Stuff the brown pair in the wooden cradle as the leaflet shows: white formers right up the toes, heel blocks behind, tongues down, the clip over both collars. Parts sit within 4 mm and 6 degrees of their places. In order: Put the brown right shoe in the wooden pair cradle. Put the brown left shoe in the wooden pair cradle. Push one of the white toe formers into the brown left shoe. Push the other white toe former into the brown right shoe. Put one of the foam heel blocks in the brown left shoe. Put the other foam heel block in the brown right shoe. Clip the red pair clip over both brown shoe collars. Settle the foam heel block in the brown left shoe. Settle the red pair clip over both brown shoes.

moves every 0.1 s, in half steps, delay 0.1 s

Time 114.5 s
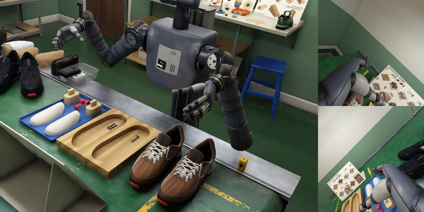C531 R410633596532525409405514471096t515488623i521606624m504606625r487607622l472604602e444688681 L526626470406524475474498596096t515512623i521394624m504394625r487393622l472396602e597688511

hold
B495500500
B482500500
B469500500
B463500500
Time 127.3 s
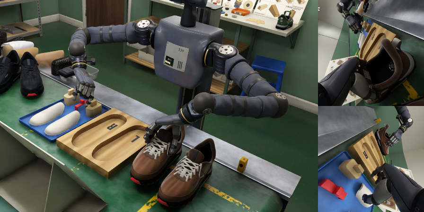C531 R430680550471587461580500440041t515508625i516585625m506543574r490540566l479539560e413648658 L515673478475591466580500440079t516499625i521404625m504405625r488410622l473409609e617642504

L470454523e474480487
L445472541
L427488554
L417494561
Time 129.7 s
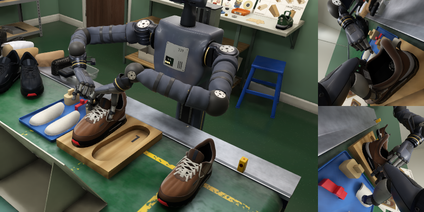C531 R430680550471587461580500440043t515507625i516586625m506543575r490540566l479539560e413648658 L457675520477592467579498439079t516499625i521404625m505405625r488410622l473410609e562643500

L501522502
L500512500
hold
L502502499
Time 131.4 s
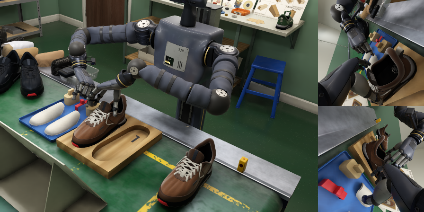C531 R430680550471587461580500440043t515507625i516586625m506543575r490540566l479539560e413648658 L460667524477591467579498439096t515511623i521394624m504394625r487394622l472396602e562637499

L524446510
L542462489
L564480467
L580496447
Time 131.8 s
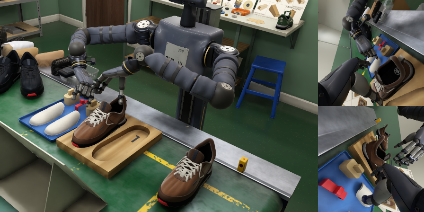C531 R430680550471587461580500440043t515507625i516586625m506543575r490540566l479539560e413648658 L467657524477591467579498439096t515512623i521394624m504394625r487393622l472396602e570634497

L585504438500500500500
L585508435
L585506435e599506505
L586506437500500500500e595502512
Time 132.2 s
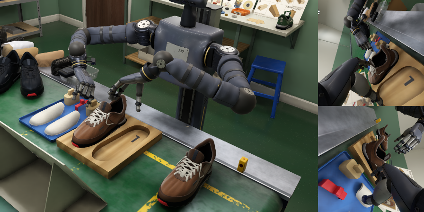C531 R430680550471587461580500440043t515507625i516586625m506543575r490540566l479539560e413648658 L486658511476591467579499439096t515512623i521394624m504394625r487393622l472396602e591637497

L586506437e594504517
R500500500 L588508436500498500500e585504522
L587506434e585502526
L585508435
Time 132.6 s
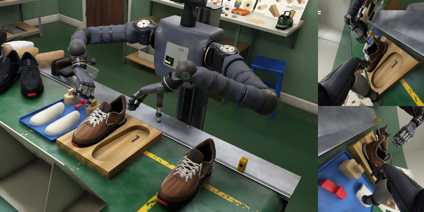C531 R430680550471587461580500440043t515507625i516586625m506543575r490540566l479539560e413648658 L505659497476591466580499440096t515512623i521394624m504394625r487393622l472396602e611638501

L585506435500500500500
L585506435
L585506435
L586508437
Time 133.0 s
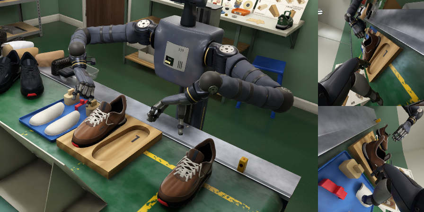C531 R430680550471587461580500440043t515507625i516586625m506543575r490540566l479539560e413648658 L523661482475591466580500440096t515512623i521394624m504394625r487393622l472396602e625637508

L586508437
L585506435498498501500
L579506441
L551504463
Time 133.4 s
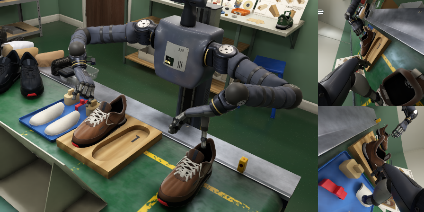C531 R430680550471587461580500440043t515507625i516586625m506543575r490540566l479539560e413648658 L542662468474590466580500440096t515512623i521394624m504394625r487393622l472396602e633636514

hold
hold
hold
hold
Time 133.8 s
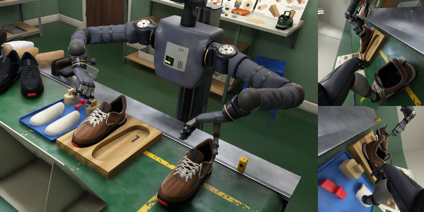C531 R430680550471587461580500440043t515507625i516586625m506543575r490540566l479539560e413648658 L546663465475590466580500440096t515512623i521394624m504394625r487393622l472396602e634636514

hold
L492530489
L484558479e484508488
L482566476e485510490
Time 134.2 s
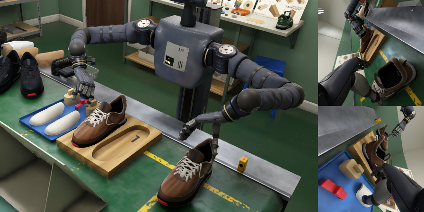C531 R430680550471587461580500440043t515507625i516586625m506543575r490540566l479539560e413648658 L545667464475591466580500440096t515512623i521394624m504394625r487393622l472396602e632637513

L485558476500502500500
L488552482
L488542486
L493524492
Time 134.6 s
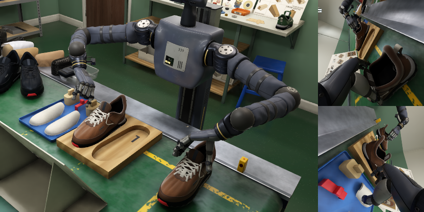C531 R430680550471587461580500440043t515507625i516586625m506543575r490540566l479539560e413648658 L542679459475591466580500440096t515512623i521394624m504394625r487393622l472396602e628641510

hold
hold
hold
hold
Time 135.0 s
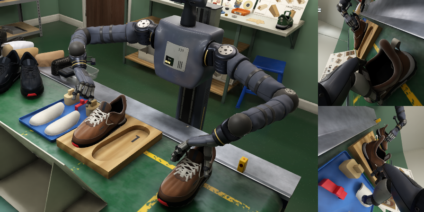C531 R430680550471587461580500440043t515507625i516586625m506543575r490540566l479539560e413648658 L541681459475591466580500440096t515512623i521394624m504394625r487393622l472396602e628641510

Lt500494501i500508501m500505500r500504500l500503502
L500498500t500487501i500517501m500513500r500512500l500508504
Lt500485501m500513500l500508504
L498500501t501500501i500509500m500513500r500511500l500508504
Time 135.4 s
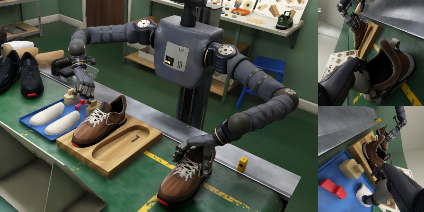C531 R430680550471587461580500440043t515507625i516586625m506543575r490540566l479539560e413648658 L542681458475591466580500440091t514508622i521402624m504403625r487403622l472403606e628641510

Lt501495503i500506501m500501500r500507500l500506503
L498500501t500483505i499513502m500504500
Lt499471503i499515501m500504500
L502496499t501470502i499518501m500507500
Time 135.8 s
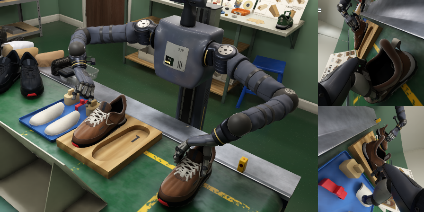C531 R430680550471587461580500440043t515507625i516586625m506543575r490540566l479539560e413648658 L541681459475591466580500440081t515502626i521406625m504406625r488410622l472408608e628641510

L500474500t501471501i500520500m500508500r500501500
L498446501i500521500m500509500r500502500l500501500
L496432502
L491436509r500501500
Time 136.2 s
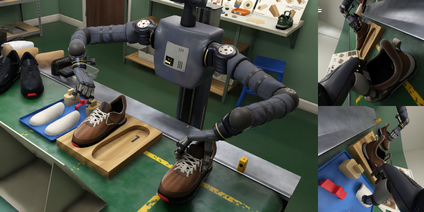C531 R430680550471587461580500440043t515507625i516586625m506543575r490540566l479539560e413648658 L541672459475591466580500440080t515501626i522406625m504407625r488412622l472410609e627639510

L468454524
L442474543
L422488558e476498486
L416496564e473498485
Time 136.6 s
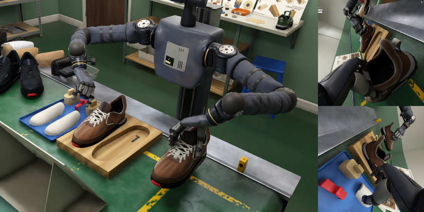C531 R430680550471587461580501440043t515507625i516586625m506543575r490540566l479539560e413648658 L530666467475591466580499440080t515501626i522406625m504407625r488412622l472410608e623639507

L413498566
L413498566
L413498566
L413500566
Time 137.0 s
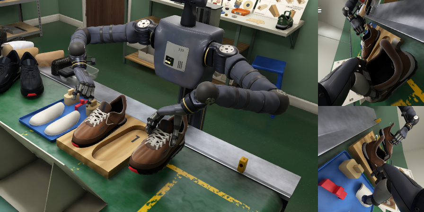C531 R430680550471587461580501440043t515507625i516586625m506543575r490540566l479539560e413648658 L511666481475591466580499440080t515501626i522406625m504407625r488412622l472410608e613640502

L413498566
L416498564e432498480
L423502560500498500500e434496484
L431504554e439502488
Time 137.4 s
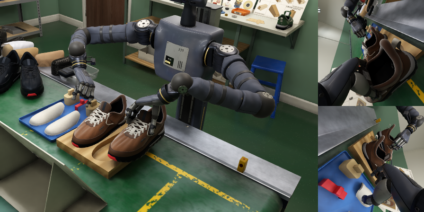C531 R430680550471587461580501440043t515507625i516586625m506543575r490540566l479539560e413648658 L493667494476591466580499440080t515501626i522406625m504407625r488412622l472409608e599640498

L443508545e448504492
L456510536e459504495
L475506521e476502497
hold
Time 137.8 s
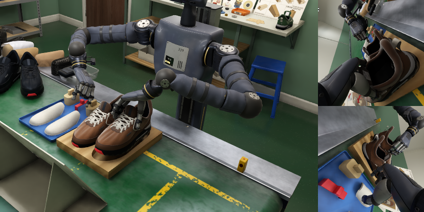C531 R430681550471587461580500440043t515507625i516586625m506543575r490540566l479539560e413648658 L483669502476591466580499441080t515501626i522406625m504407625r488412622l472409608e589641497

hold
Lt502472500i499520500m500507500
hold
hold
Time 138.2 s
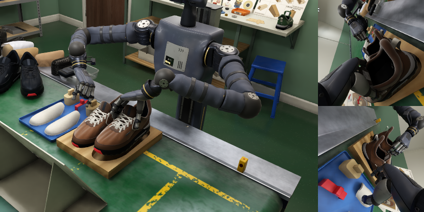C531 R430680550471587461580500440043t515507625i516586625m506543575r490540566l479539560e413648658 L483669502476591466580499440080t516501626i521406625m504407625r488412622l472409608e589641497

L498514501501502502500
L496528502
L498532501
L499524503
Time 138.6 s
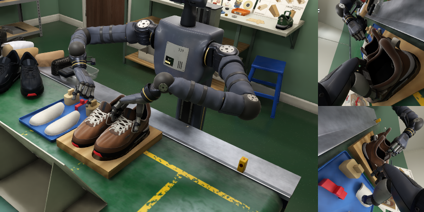C531 R430680550471587461580500440043t515507625i516586625m506543575r490540566l479539560e413648658 L482674502475591467580500440080t516501626i521406625m504407625r488412622l472409608e589643497

L501522502
L501520502t500472501
L501512502
hold
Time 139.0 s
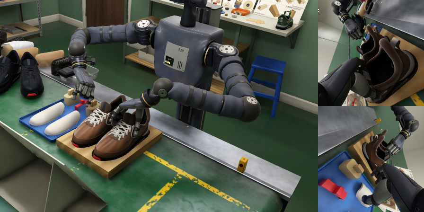C531 R430680550471587461580500440043t515507625i516586625m506543575r490540566l479539560e413648658 L482678502474591466580500440080t516502626i521406625m504407625r488412622l472409608e590645498

hold
hold
R492520490t500504500i500495500 Lt500486501i499510501m500504500
R486540483 Lt501500500i500501500m500501500
R485546481t500504500i500495500 L499502498t500502500i500498500m500498500r500498500l500498500
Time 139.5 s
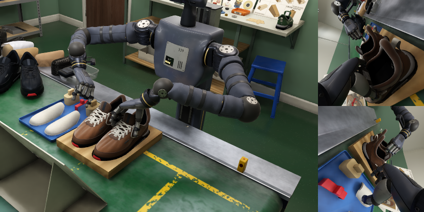C531 R429683549471587461580500441040t515509625i516584625m506543575r490540566l479539560e413650656 L482678502475591466580500440081t515502626i521406625m504407625r488412622l472409608e590645498

R489540483t500503500i500495500 Lt500502500i500497500m500497500r500497500l501500500
R490534485t500503500i500495500 L502500499t500502500i500496500m500496500r500495500l500498499
R491528487t500503500i500495500 L503494501t500504499i500490499m500489500r500488500l500491496
R493514492t500503500i500495500 L508472510t500505498i500492499m500490500r500484500l500487494
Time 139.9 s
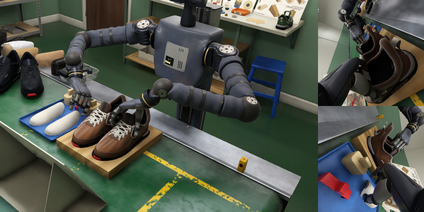C531 R426692545471588461580500440033t515513625i516578625m506543575r490540566l479539560e414653654 L482678502475591466580500440088t515506625i521401625m504403625r487408622l472408608e590645498

Rt500504500i500495500 L513450520t500505499l500489495
R501498502t500504500i499495500 L518436524t500504499
R503500501t500504500i499495500 L520436523
R500500500t500505500i500495500 L519440519e512466498
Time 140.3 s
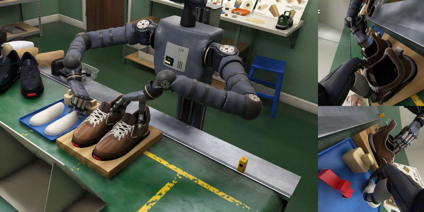C531 R426693544471587461580500440026t515517625i515572625m506543574r490540566l479539560e414653653 L485667506474591466580500440096t516511623i521394624m504394625r487393622l472396602e592640497

Rt500505500i500495500 L523446513501498502500t500501500
Rt500505500i500494500 L528458501505488504500
Rt500505500i500495500 L532474487508478510500
Rt500504499i500496499m500500499l500500499 L537484475511470512500
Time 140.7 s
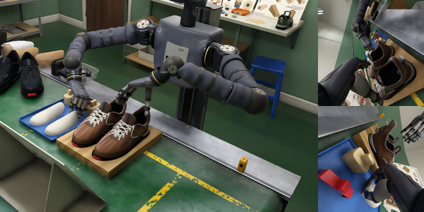C531 R426693544471587461580500440019t515521625i515568626m506543574r490540566l479539560e414653653 L491657508474591467583503445096t515512623i521394624m504394625r487393622l472396602e598636498

Rt500509498i501491497m500500497r500500498l500500498 L543492470511468512500
Rt501515496i502486495r500500497l501500497 L544496467511468512500
R500496500i502486496m500500497r500500497 L542494468512468514500
R501474502t501516496i502486496m500500497r500500497l501501497 L542494468512468514500
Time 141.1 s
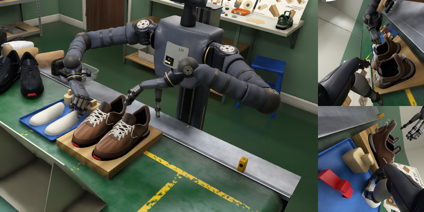C531 R426693544471587461580500440017t515523624i515566625m506543572r490540564l479539558e414653653 L500655501473591468593516467096t515512623i521394624m504394625r487393622l472396602e612637502

R503446501t501515497m500500497r500500497 L544496467511468512500
R506428499503500496500m500500497r500500497l500500498 L544496467511466512500
R512422498506502494500m500500497r500500497l500500498e492468481 L544494467510466515500
R522412495511502492500e492464468 L542494468510468515500
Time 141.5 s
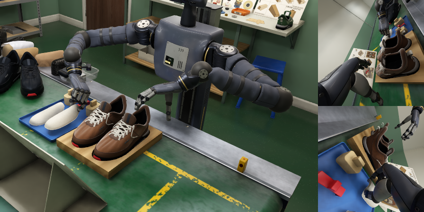C531 R427681544472588462580500440017t515523624i515566625m506543568r490540561l479540555e413648651 L509654494472591469596527493096t515512623i521394624m504394625r487393622l472396602e624637507

R532404492516502487500m500500497r500501497l500501498e493458449 L542496468511468512500
R536398492519502485500 L544496467511468512500
R538398491521502484500 L543496465511468512500
R543402490521502484500m500501498r500501499l500501498 L544494467511468512500
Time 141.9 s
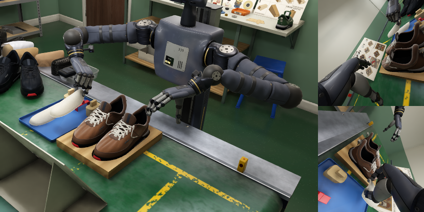C531 R434660543480594474579499439017t515523624i515566625m506543565r490541558l479541553e412639639 L518653487470590470591537519096t515512623i521394624m504394625r487393622l472396602e633635514

R547410490519502485500 L542494468512466514500
R562430489516504487500 L542494468510466515500
R577450487515504490500m500501499r499501499 L538496470509470513500
R592470484513502491500e516468446 L524498482506482506500
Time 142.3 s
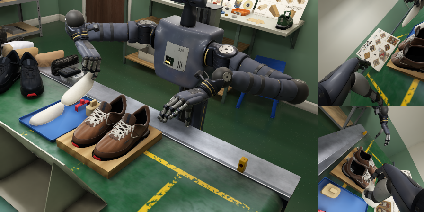C531 R449642541491599488577500437018t515523624i515566625m506545563r490542557l478542551e414631626 L528652479468590470578543546096t515512623i521394624m504394625r487393622l472396602e640633520

R601482484510500490500 Le505498504
R605486484510502490500
R605486484511502492500 L500500500500500500500
R605488484511502492500
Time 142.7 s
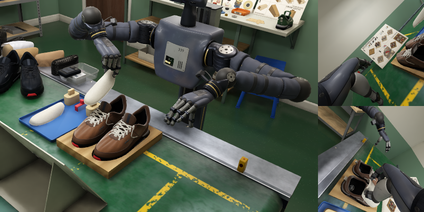C531 R469639538497600496577500436018t515523624i515566625m506545563r490542556l478542551e418625614 L529651478468590470576543548096t515512623i521394624m504394625r487393622l472396602e641633520

R605486484510502490500
R605486484510502490500
R603486485510502490500
R603486485510502490500
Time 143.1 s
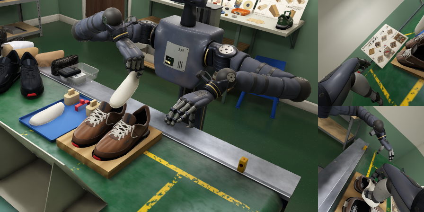C531 R492636535504600505576500435018t515523624i515566625m506545563r490542556l478542551e427622600 L529652478468590470576543548096t515512623i521394624m504394625r487393622l472396602e641633520

R597488486510500490500e546476447
R560492490506500494500e532482467
R521496497
hold
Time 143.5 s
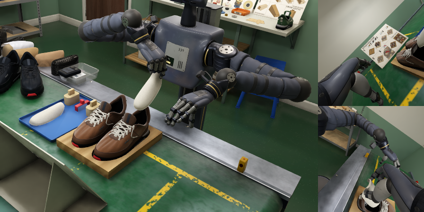C531 R509634532509599511576501435018t515523624i515566625m506545563r490542556l478542551e433618592 L529652478468590470576544548096t515512623i521394624m504394625r487393622l472396602e641633520

hold
hold
hold
hold
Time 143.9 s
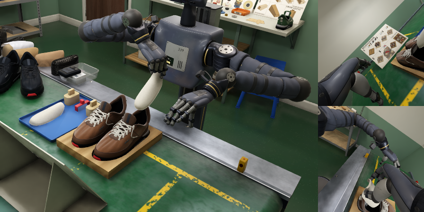C531 R508634532509599510576500434018t515523624i515566625m506545563r490542556l478542551e433618593 L529651478468590470576543548096t515512623i521394624m504394625r487393622l472396602e641633520

hold
hold
R490526490504500498500
R483552477 L502500499
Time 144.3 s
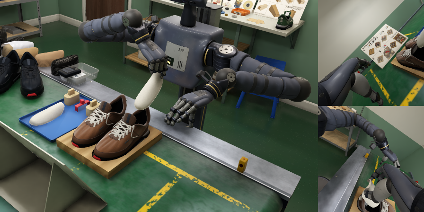C531 R508634532509599510576500435018t515523624i515566625m506545563r490542556l478542551e433620592 L529651478468590470576543548096t515512623i521394624m504394625r487393622l472396602e641633520

R478562473504500498500
R479558475
R480554477
R481550478
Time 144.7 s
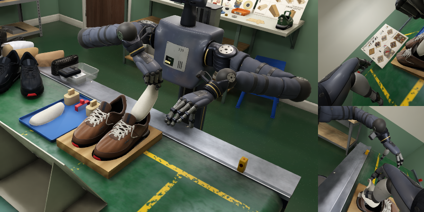C531 R504647527511599513576500435018t515523624i515566625m506545563r490542556l478542551e432628592 L529652478468590470576543548096t515512623i521394624m504394625r487393622l472396602e641633520

R481546478497502504500
R481544478496502505500
R482540480494500506500e496510505
R483536482492500507500
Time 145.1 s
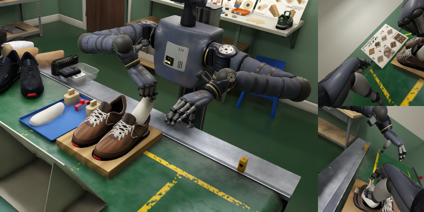C531 R500657522508599511575501434014t516525624i515564624m506545563r490542556l478542551e432633592 L529652478468590470576543548096t515512623i521394624m504394625r487393622l472396602e641633520

R485534481490500508500t500506498i500495499r500501500
R486538483489500508500t499498501i499502502m500500502r500501501l500500501
R484546484486500512500m500499503r500500502l501499502
R488550486484500516500m500499504r500499503l501499503 L499502498
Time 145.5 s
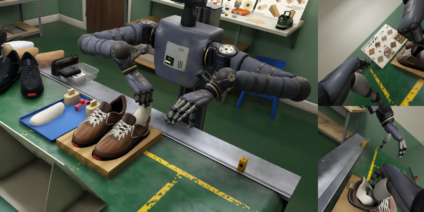C531 R496662517503600502575499434006t515530623i516557623m506545563r490543557l478542551e431634593 L529651478468590470576544548096t515512623i521394624m504394625r487393622l472396602e641633520

R492548490483498519500i500498500
R493542492480500518500t504504499m500500502
R493544492480500518500
R493546492482500517500
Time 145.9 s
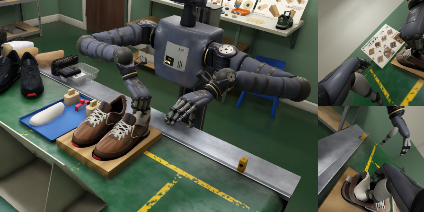C531 R493669514490599488575500434013t511525624i515562625m506544567r490542559l479541554e430636595 L529651478468590470576544548096t515512623i521394624m504394625r487393622l472396602e641633520

R493546492485500515500t507508499m500500501r500500501l500500501
R494542494488500511500t505508499i501494498
R499534498
Rt506510499i501492498
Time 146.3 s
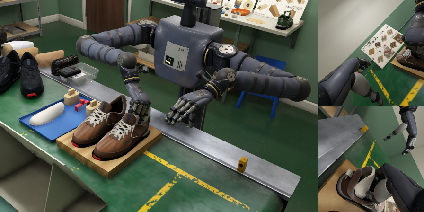C531 R491674512479595476575500434016t509523624i515564625m506544567r490542560l478541555e429637596 L529651478468590470576544548096t515512623i521394624m504394625r487393622l472396602e641633520

R501524502502500499500t506512499i501491498r500500499l501500499
Rt507513499i502490498m500500499r500500498
Rt507515498i502489497m500500498l500500498
R501520502t505511499i501491498
